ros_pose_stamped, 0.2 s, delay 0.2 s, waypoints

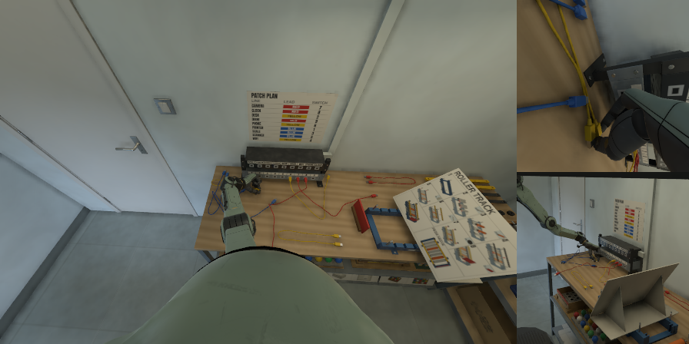R 717 29 18, -8 -63 -77, 99 -12 0, 2, tips 19 41 148, 21 71 150, 8 53 83, -13 49 73. Base. Head 2 51. Camera 106 4 944, 63 3 -78, 4 -100 0
pose: {position: {x: 0.7174, y: 0.0288, z: 0.0182}, orientation: {x: 0.703, y: 0.625, z: -0.255, w: 0.224}}
gripper: {position: 0.0022}
thumb: {thumb_x: 0.0190, thumb_y: 0.0405, thumb_z: 0.1483}
index: {index_x: 0.0214, index_y: 0.0706, index_z: 0.1496}
middle: {middle_x: 0.0077, middle_y: 0.0530, middle_z: 0.0825}
ring: {ring_x: -0.0134, ring_y: 0.0485, ring_z: 0.0731}
base: {forward: 0.0000, left: 0.0000, turn_left: 0.000}
head: {pan: 0.042, tilt: 0.890}

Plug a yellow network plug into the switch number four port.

pose: {position: {x: 0.7106, y: -0.0007, z: 0.0171}, orientation: {x: 0.704, y: 0.619, z: -0.261, w: 0.229}}
gripper: {position: 0.0000}
thumb: {thumb_x: 0.0200, thumb_y: 0.0495, thumb_z: 0.1463}
index: {index_x: 0.0224, index_y: 0.0626, index_z: 0.1476}
middle: {middle_x: 0.0077, middle_y: 0.0531, middle_z: 0.0776}
ring: {ring_x: -0.0134, ring_y: 0.0498, ring_z: 0.0690}
base: {forward: 0.0000, left: 0.0000, turn_left: 0.001}
